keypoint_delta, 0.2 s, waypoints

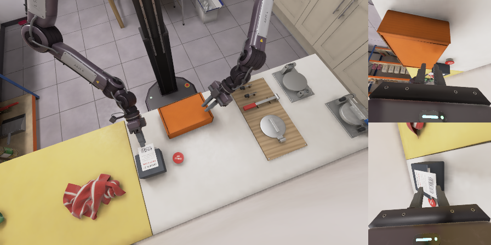R -231 742 183, 23 63 -74, -18 78 60, 30. L 68 711 346, -63 71 -32, 46 0 -89, 18. Base. Camera 847, -5 93 35, 100 5 0

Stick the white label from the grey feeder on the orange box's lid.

R501507500 L500500500 B500500500
